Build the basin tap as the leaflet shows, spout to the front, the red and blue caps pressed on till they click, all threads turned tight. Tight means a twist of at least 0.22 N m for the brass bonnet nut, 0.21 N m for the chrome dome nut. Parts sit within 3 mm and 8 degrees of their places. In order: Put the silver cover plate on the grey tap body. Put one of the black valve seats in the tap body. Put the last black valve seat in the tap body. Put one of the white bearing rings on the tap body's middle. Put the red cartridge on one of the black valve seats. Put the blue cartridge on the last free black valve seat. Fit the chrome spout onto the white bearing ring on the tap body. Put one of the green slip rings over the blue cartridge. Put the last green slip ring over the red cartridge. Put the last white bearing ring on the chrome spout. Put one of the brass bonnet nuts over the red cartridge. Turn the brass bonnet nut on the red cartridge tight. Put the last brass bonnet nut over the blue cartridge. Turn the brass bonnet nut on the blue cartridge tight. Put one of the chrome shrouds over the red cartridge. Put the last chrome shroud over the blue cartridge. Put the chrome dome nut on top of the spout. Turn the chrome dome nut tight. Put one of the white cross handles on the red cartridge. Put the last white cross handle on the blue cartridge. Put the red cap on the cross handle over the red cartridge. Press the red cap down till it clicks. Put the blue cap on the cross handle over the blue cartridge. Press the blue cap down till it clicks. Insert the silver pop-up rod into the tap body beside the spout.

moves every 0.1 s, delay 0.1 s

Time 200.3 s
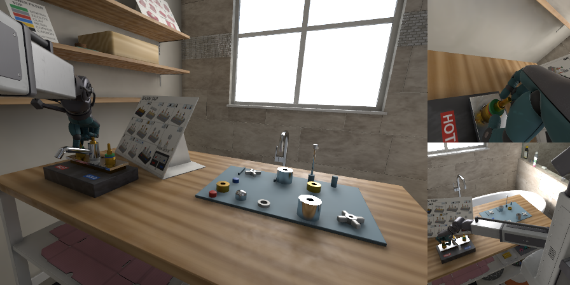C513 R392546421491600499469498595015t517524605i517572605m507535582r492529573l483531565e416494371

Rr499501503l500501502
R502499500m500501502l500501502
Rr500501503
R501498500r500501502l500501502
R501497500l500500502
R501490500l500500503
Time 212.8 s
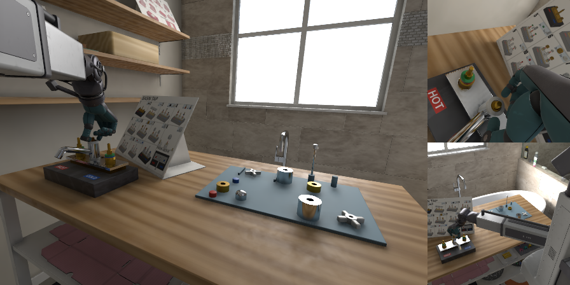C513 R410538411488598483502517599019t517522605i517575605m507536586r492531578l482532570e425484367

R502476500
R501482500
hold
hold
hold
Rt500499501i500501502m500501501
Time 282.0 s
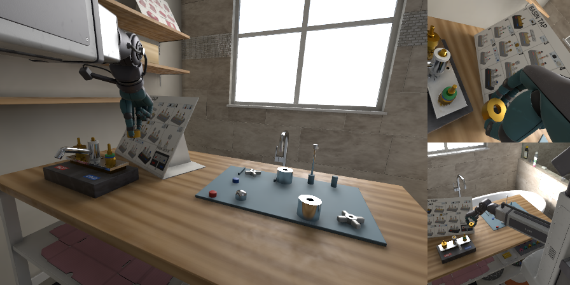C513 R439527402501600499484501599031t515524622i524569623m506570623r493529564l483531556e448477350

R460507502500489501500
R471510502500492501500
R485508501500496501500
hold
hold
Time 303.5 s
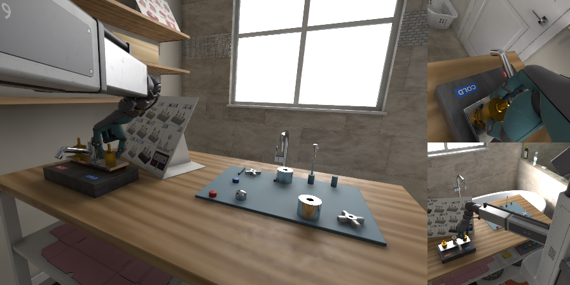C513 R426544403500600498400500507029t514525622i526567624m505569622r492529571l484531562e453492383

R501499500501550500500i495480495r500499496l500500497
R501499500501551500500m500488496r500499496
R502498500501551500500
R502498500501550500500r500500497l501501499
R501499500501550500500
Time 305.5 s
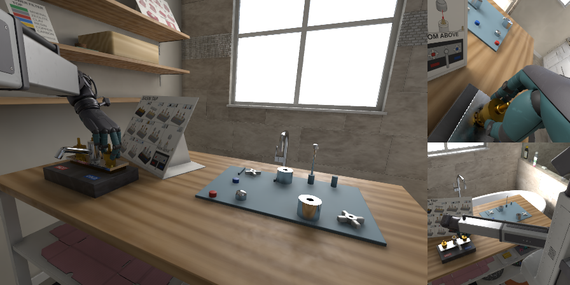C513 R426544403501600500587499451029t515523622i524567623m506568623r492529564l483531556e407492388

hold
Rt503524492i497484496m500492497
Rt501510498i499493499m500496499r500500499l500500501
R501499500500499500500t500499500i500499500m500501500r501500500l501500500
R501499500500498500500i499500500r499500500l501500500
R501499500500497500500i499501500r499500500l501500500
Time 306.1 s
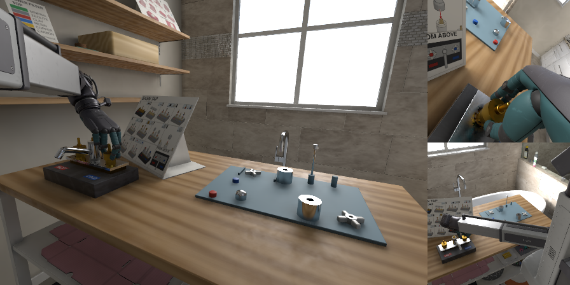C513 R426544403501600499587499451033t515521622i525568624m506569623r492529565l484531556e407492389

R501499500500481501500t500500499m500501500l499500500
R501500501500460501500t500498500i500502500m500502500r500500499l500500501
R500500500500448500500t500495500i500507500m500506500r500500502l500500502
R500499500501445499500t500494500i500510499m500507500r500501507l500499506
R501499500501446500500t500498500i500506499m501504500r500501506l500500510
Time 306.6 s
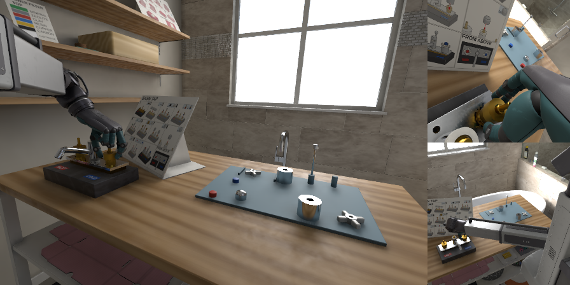C513 R426544403500600499600500509041t515518622i524574624m506574623r492529566l483531557e406492376

R501499499501445500500t500501500i500502499l500500506
R501499500501446500500i500499500r500501503
R501499500501446500500t500502500r500501503l500501502
R501499500500446501500
R502499499500446501500r499501503l500501502
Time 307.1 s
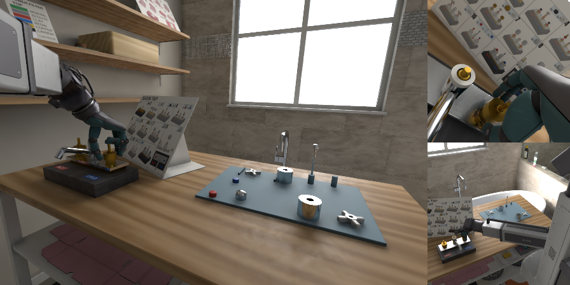C513 R425544403501600498535501594044t515518622i524577623m507577623r492531575l482531566e425491352

R502499500501447501500r499501503l500501505
R502500500501448501500i500499500m500499500
R503500501501448501500t500504500i500495500m500495500
R503500501500447501500i500494500m500495500
R502499501500446501500t500504500i500494500m500495500
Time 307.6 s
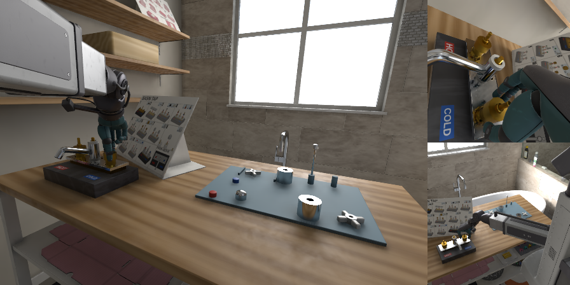C513 R426545403502600499449502586039t515520622i524574623m507574623r491532578l482532570e442491354

R501499501499446502500t500504500i500494500
R501499500499446502500t500504500i499499500m500500499
R502499500499446501500t500503499i499497499m500498499
R502499501499462501500t501517495i499490498m499490497r500499497l501500499
Rt503529489i498482496m499483495r500499496l501499496
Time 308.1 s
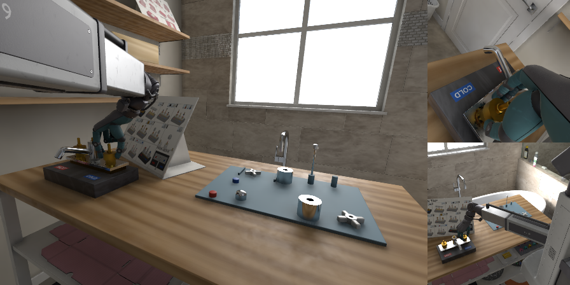C513 R426544403501600500400501506033t516523622i524570623m507571623r491532578l482532570e453491377

R501500500499512500500t503535484i497479494m499481493
R501500500500535500500t502530488i498482496m500485495r500499496l502499496
R501499500500546500500t502526491i498485497m500488496r500499496l502500496
R501499500500550500500t503529489i498483496m500486495r500499496l501500496
R502500500501550500500t504533486i497481495m499484494r500499496l501499496
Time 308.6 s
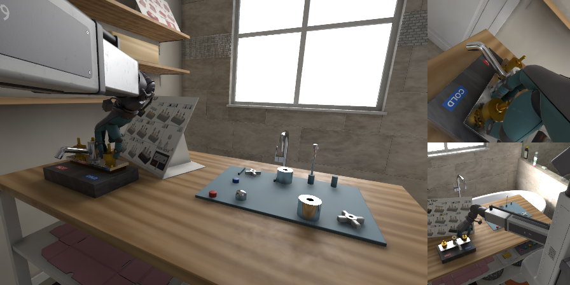C513 R425544403501600498418502558030t514524622i524569623m507569623r491530573l484531562e451491365

R502500500501550500500t505535484i497480494m499482493r500499496l500500497
R501499500501550500500r500499496l500500497
R501499500501549500500r500499496
R501499500501549500500r500500496l500501498
R501499500501550500500t505534485r500500496
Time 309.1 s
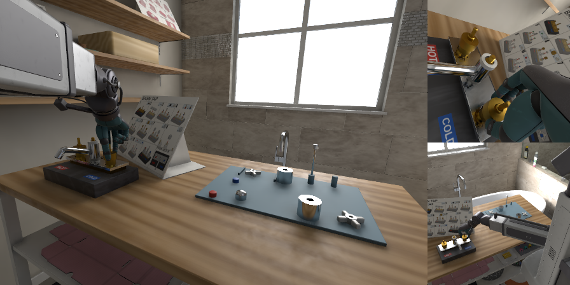C513 R426545403499600499497501600030t514525622i524569623m506570623r491529567l483531558e435491351

R501499501500550499500
R502499501500550499500m499481492r500500496
R503499500500551499500
R504499500500551499500
R504499499500536499500t510533485i497483495m498479491
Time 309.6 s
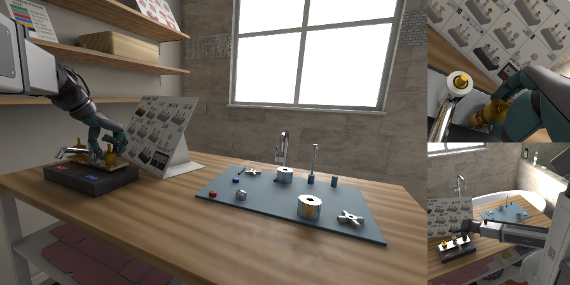C513 R425544403500600500579500561028t509525621i525567623m507570623r492529564l483531556e414492359

Rt513534485m499481492
R503499499499504500500
Rt516534484i495483495
Rt515531487i496484496m499483493
Rt507515496i497493498m499492497r500500499
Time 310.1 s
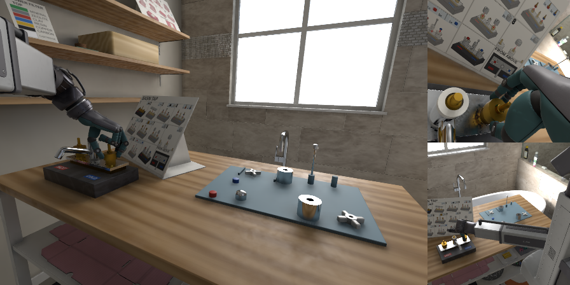C513 R425544403500600501586499551028t508526621i527567623m507570623r492529564l483531556e412492362

R502499499499500500500t499500500i499500500m499500500r500500501l500500501
R502499500499499500500i500501500m500501500r499500500l500500499
Rt500500499r500500499l500500499
R501500500500499501500t500500499i500500499m501501500r500500499l501500500
R501500500500497500500t501499500i500501500m500502500r501500500l500500501
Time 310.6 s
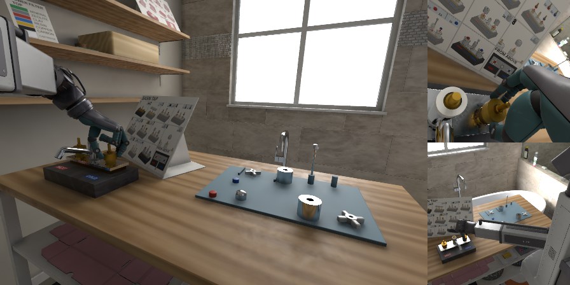C513 R426544403500600500586500552032t507523621i527569623m507571623r492529565l483531555e412492361

R501499500500482500500t502494500i499505500m500506500r500500503l500500502
R500498501500462500500t505493501i499508500m500506500r500500505l500500508
R501488500500466500500t506496501i498506500m500504500r499502508l500499508
R502475500500484501500i498503500r500502507l500500505
R508471501500496501500t503497500i498504500m499504500r500502506l500500505
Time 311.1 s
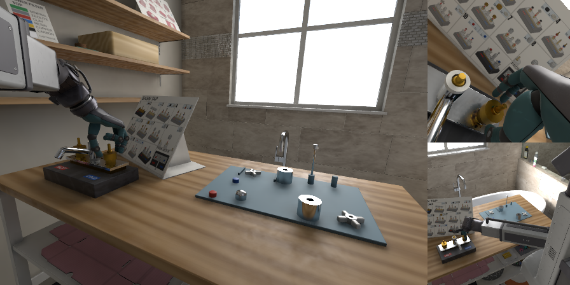C513 R426541403501600500558500582045t512517622i525577623m507578623r492530572l483531563e419490354

R517473501t502494500i499507500m499507500r500501504l499502507
R532482502500499500500
R546490503m500503500r500500502
R553496504500499500500
R554496504501499500500
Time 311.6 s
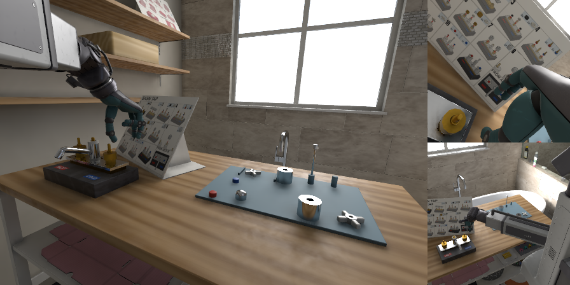C513 R441530404500600499556500583057t515512622i524584623m506584623r492531578l482532570e431480354

R554497504501499500500
R554497504500499500500
R554498504500499500500
R554498504
R554499504500499499500
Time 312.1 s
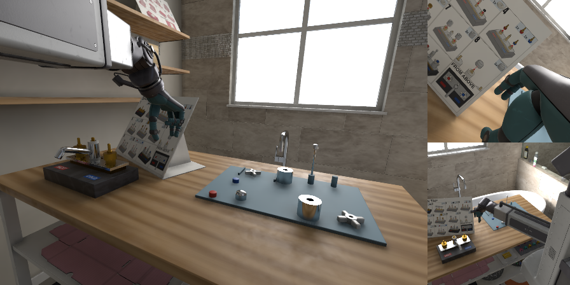C513 R473529406499600500554501584058t515511622i524584623m506584623r492531578l482533570e460479355

R554500503500499499500
R553500503500499500500
R554500504500499500500
R554501504
R554501504501499500500
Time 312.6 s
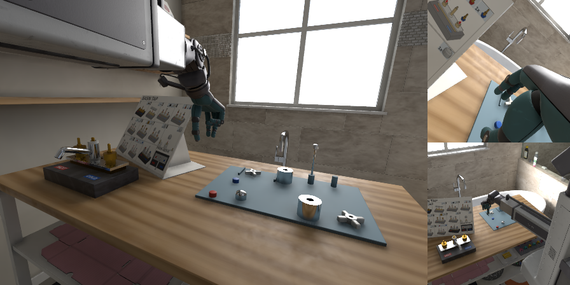C513 R502529407499600499552501586058t515511622i524584623m506584623r492531578l482533570e485479357

R553503503
R553506503500499499500
R553510504500499499500
R552514503500499500500
R551517503500499500500
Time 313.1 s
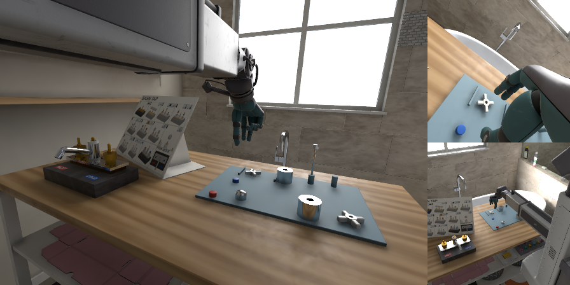C513 R531533408499600500550501587058t515511622i524584623m506584623r492531578l482533570e510482360

R550518503
R550519503500499499500
R549519503500498499500
R543521503
R533525502
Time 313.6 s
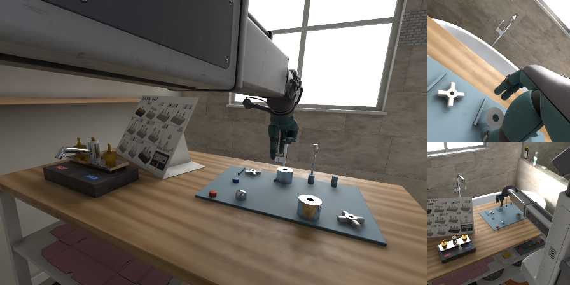C513 R557544410499600500547501588058t515511622i524584623m506584623r492531578l482533570e534492362

R519519501500500500500
R507507500
hold
hold
hold
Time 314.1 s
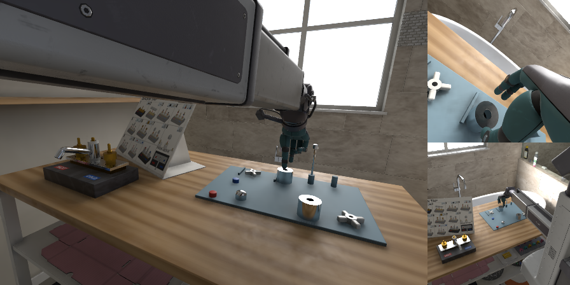C513 R562549410499600500547501588058t515511622i524584623m506584623r492531578l482533570e538496363

hold
hold
R499500500
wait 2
R501508500
R501516499
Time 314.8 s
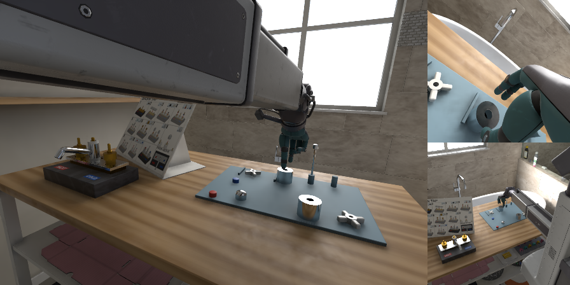C513 R561550410499600500547501588058t515511622i524584623m506584623r492531578l482533570e538497363

R501516499
R501511500
R500508500
R500506500
hold
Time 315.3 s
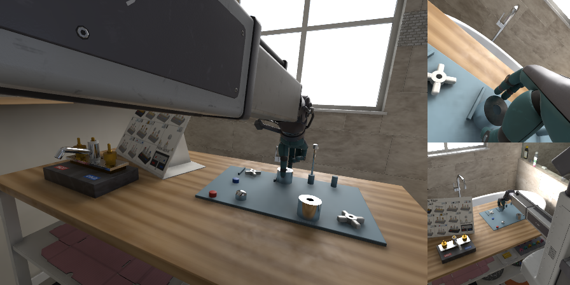C513 R561557409499600500547501588058t515511622i524584623m506584623r492531578l482533570e537502363

hold
Rt500501500i500496500m500498500
Rt500504500i500492500m500495500
Rt500504500
Rt500504500i500494500m500495500
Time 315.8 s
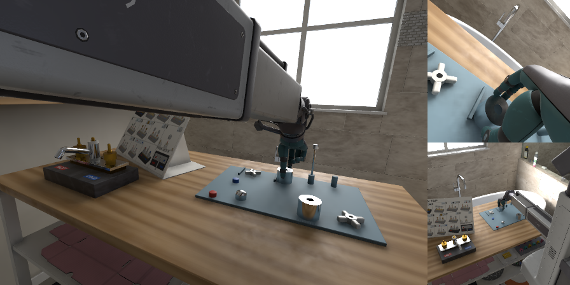C513 R561557409499600500547501588051t515514622i524578623m506581623r492531578l482533570e537502363

Ri500495500m500495500
Rt500502500m500495500
Rt500498500i500501500m500495500
Rm500495500
Rt500505499i499499500m500499499r500500499
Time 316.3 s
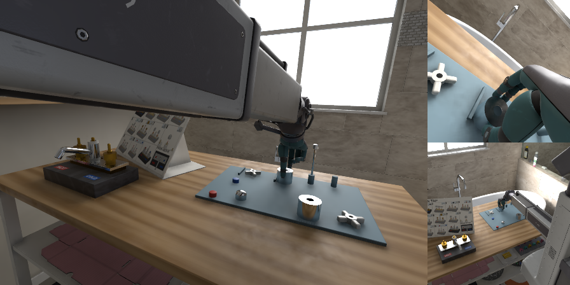C513 R561557409499600500547501588046t515514622i524575623m506574623r492531578l482533570e537502363

Rt501513498i499495500m500497499r500499497l501499498
Rt501519497i499492499m500494498r500499496l501499496
Ri499492499m500491498r500499496l502499496
Rt501516497i499490499m500490498r500499496l502500496
R501496500r500499496l501500496
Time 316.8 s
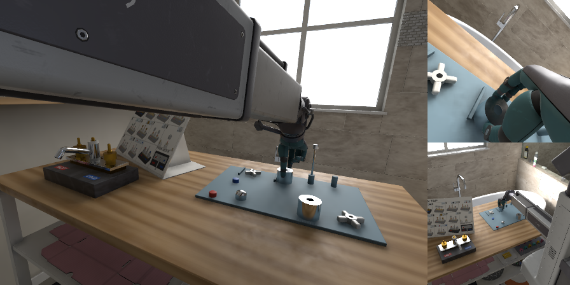C513 R561557409499600500547501588041t515518622i523573623m506574623r492530574l483531565e537502363

R500491500r500499496l501499496
R495484500t501514497i499493499m500492498r500499496l501499496
R488476500500501500500t500512498i500494499m500493498r500499496l501500496
R479467501500502500500r500499496l500500497
R472461502500502500500r500499496l500500498
